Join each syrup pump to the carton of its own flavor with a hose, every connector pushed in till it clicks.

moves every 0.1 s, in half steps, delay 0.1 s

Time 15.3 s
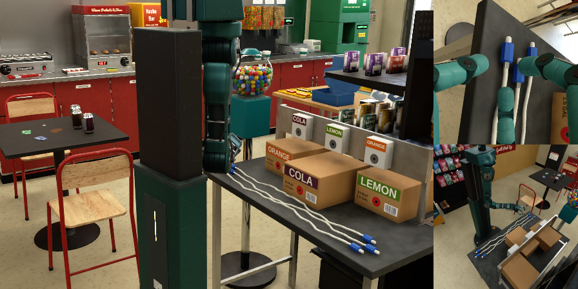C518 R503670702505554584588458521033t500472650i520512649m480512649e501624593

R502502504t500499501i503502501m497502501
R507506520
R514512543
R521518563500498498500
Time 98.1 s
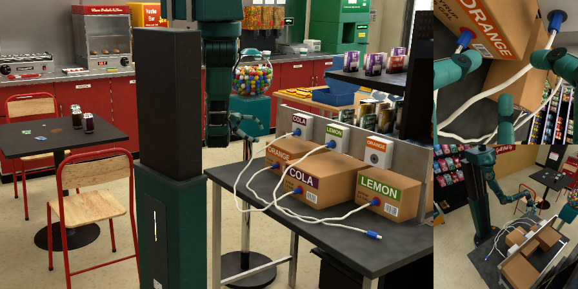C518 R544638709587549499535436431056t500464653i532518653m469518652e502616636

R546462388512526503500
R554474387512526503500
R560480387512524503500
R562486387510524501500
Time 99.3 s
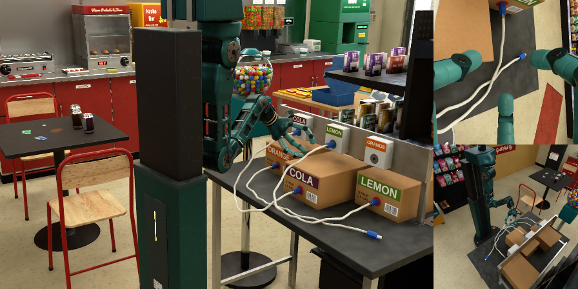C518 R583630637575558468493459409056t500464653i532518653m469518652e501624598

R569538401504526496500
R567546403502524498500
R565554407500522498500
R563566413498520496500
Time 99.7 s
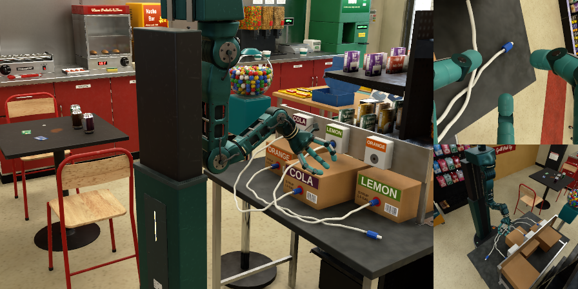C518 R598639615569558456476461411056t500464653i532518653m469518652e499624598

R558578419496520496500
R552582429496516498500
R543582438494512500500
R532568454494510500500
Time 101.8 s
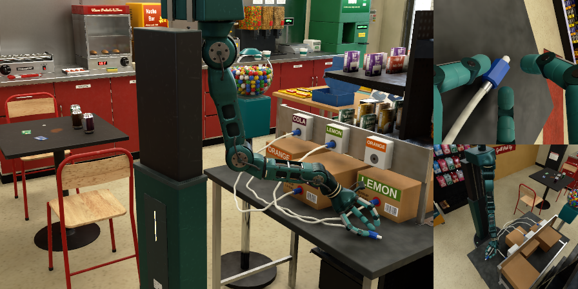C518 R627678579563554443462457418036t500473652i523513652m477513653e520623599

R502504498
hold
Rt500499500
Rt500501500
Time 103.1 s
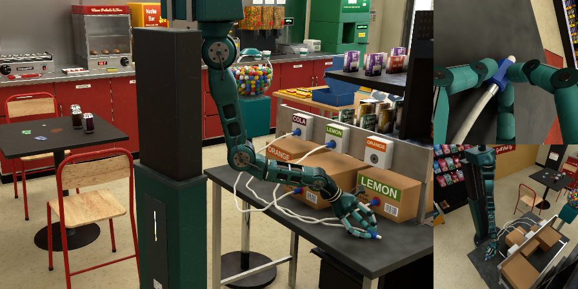C518 R627681579563553443462457418014t500482652i508505648m485509651e521622599

Rt500530480i474485477m534480472
Rt500533477i471483473m537478467
Rt500534476i470482472m538477465
Ri471483473m538477465
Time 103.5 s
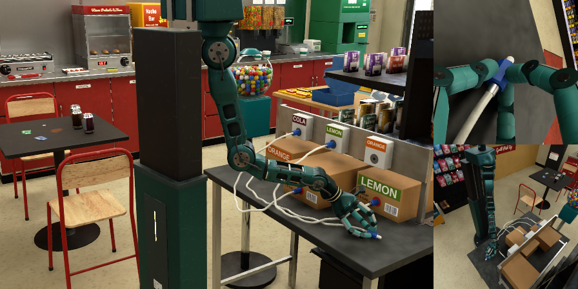C518 R627681579563553443462457418012t500482651i507504647m485508651e521622599

Ri500500499
Ri512507502
Ri513507502
Ri514508502
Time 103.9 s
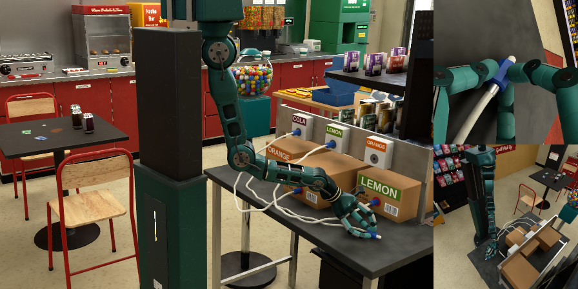C518 R627681579563554443462457418015t500483651i511507647m485508651e521622599

Ri503501501
Ri495497500
hold
hold
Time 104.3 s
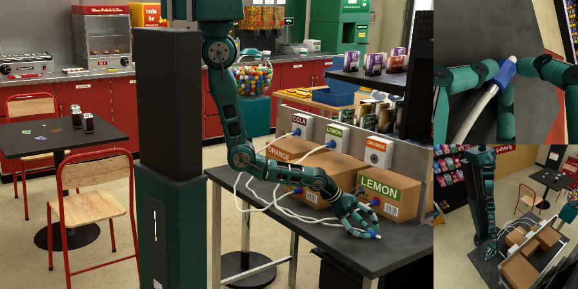C518 R627681579563554444462457418019t500483651i517510649m485508651e521622599

hold
hold
R500484500
R496470496
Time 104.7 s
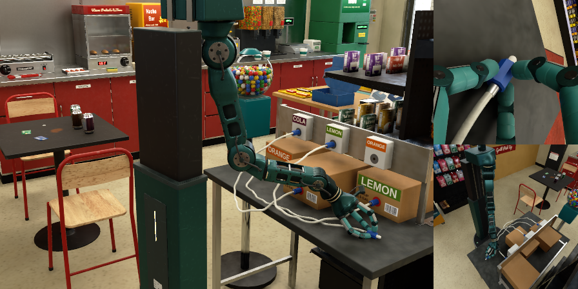C518 R627681579562554444462457418017t500483651i513508649m485508651e521622599

R475464483498502496500
R446470465498504494500
R414474454496506494500
R396476451492506498500
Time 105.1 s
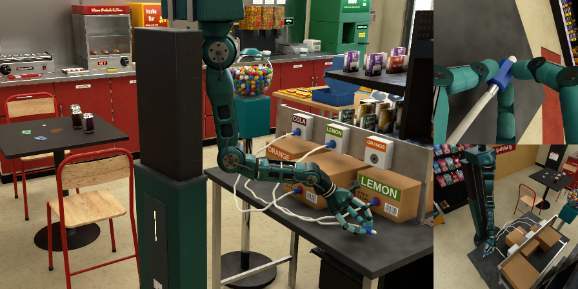C518 R619674574563552442460458419017t500483651i513508649m485508651e513624599

R386482458489504511500
R385488468487500527500
R395494477486498539500
R409498483488498547500
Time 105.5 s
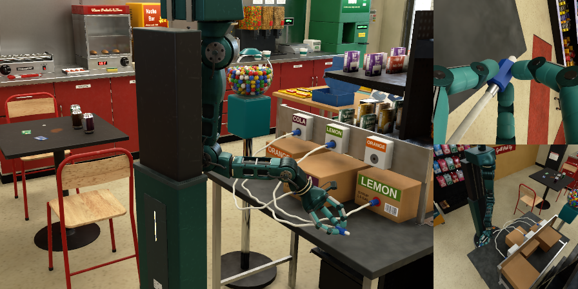C518 R594671565556555438465447423017t500483651i513508649m485508651e493624602

R417496486487500551500
R419488486487502551500
R419474488487506551500
R422456492486512547500
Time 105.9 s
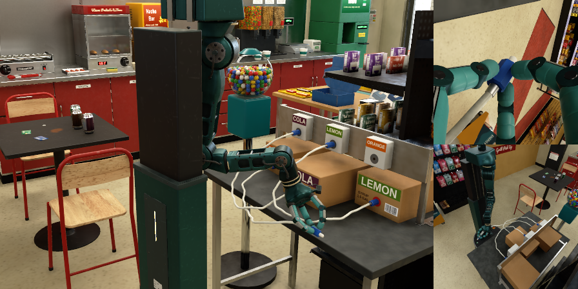C518 R577670563538565434486433427016t500483651i513508649m485508651e489623603

R436430501482516535500
R455406516479518519500
R486396535482516493500
R515396555488510469500
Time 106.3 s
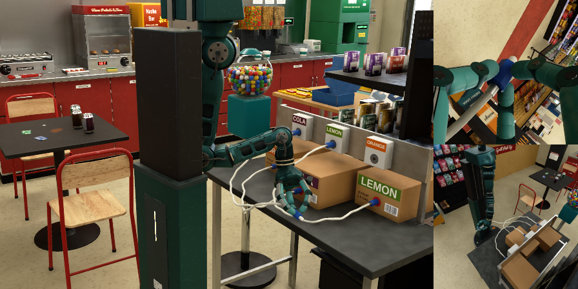C518 R562652564514561422496422438016t500483651i513508649m485508651e490623601

R539410568496496460500
R556428575504480462500
R568454572505464472500
R575476564507452484500
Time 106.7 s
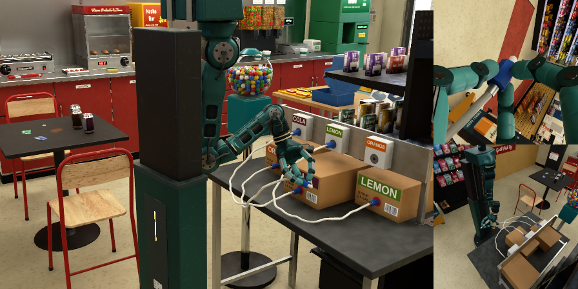C518 R571634579536554424480425437016t500483651i513508649m485509651e492624597

R575490558506446492500
R569494552504446494500
R566498549504446496500
R566502547504446498500
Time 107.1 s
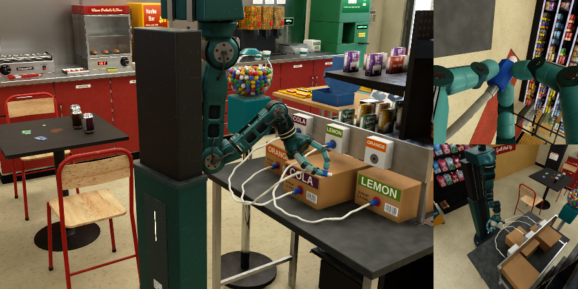C518 R588632592565554446502428430016t500483651i513508649m485509651e496624598

R566502545504444498500
R564504545504444498500
R564504545504444498500
R566504543504444496500
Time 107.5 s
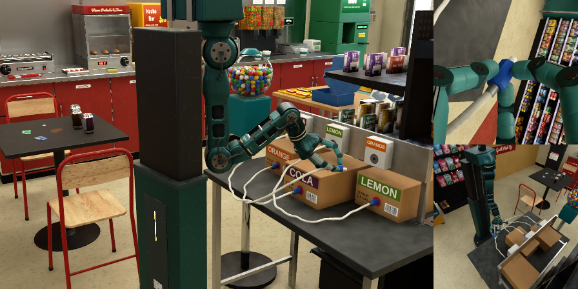C518 R602633603582554479529430435016t500483651i513508649m485509650e503624600

R568504544504446496500
R570506546504446496500
R574504548504450496500
R574504548504458498500
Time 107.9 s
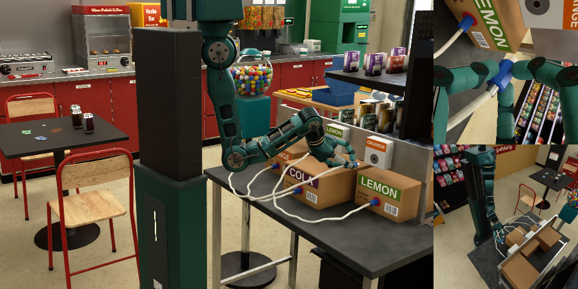C518 R617634614585551515551430449016t500483651i513508649m485509650e517623599

R560502541502474500500
R544500530
R523500515500498500500
hold
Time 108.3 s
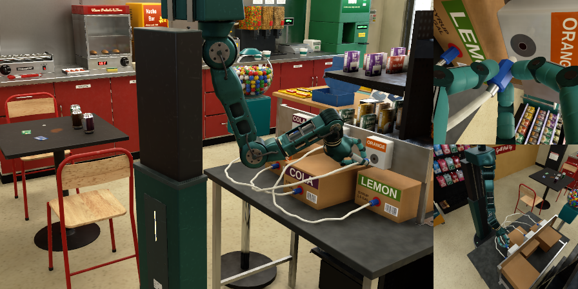C518 R628634622582550529558431457016t500483651i513508649m485509650e531620599

R500498500
hold
hold
hold
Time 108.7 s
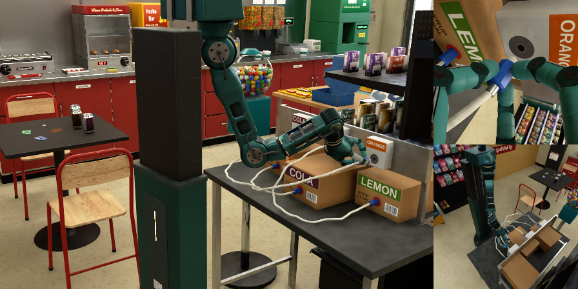C518 R629634622582550529558431457016t500483651i513508649m485509650e532619599

hold
hold
hold
R508500502500496500500
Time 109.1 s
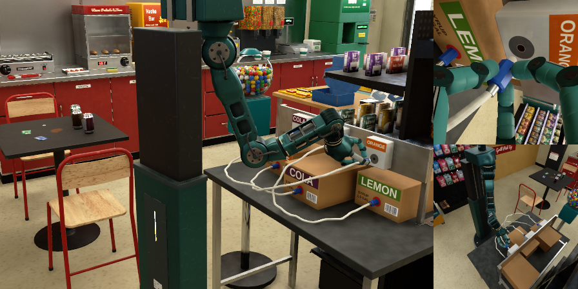C518 R629634622582550529558431457016t500483651i513508649m485509650e532619599

R514500507
R518500507500496500500
R518500509498496500500
R516498509
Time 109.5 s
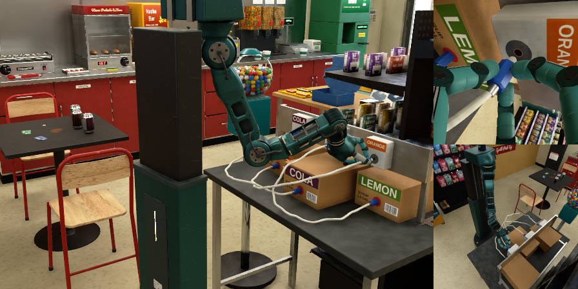C518 R632634623581550531559431458016t500483651i513508649m485509650e534619599

R512500509500498500500
R512500509
R516498509
R519498511
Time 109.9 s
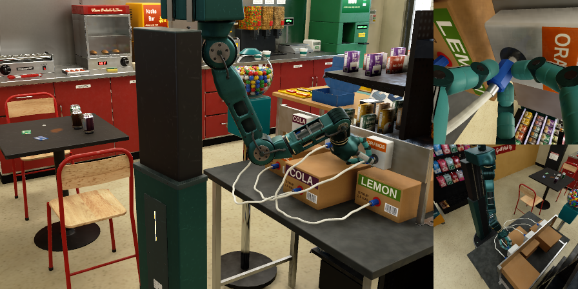C518 R634634625581550532559431459017t500483651i513508649m485509650e537617600

R523496513
R525496515
R529494518
R531494518
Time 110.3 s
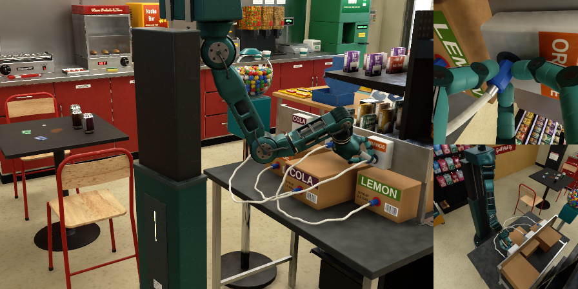C518 R637634626580551531560431459016t500483650i513508649m485509650e540616600

R529496516
hold
hold
R518496509
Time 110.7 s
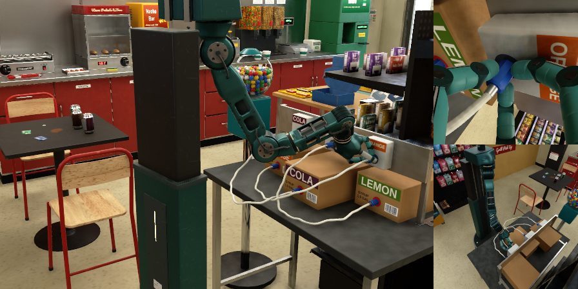C518 R637634627580552531560432459016t500483650i513508649m485508650e541615601

R506498502
R500500498
R498500498
R498500498
